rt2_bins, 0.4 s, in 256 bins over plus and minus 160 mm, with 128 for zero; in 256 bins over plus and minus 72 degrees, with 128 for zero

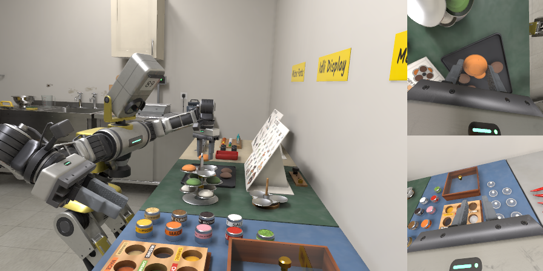R 439 -692 224, 86 20 -46, 23 -97 0, 32. L 382 102 129, 0 0 -100, -89 45 1, 52. Base. Camera 711 -1140 441, -26 95 -17, 96 27 4

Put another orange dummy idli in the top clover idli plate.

0 128 128 128 128 128 128 180 156 59 146 128 128 134 147 128 128 128
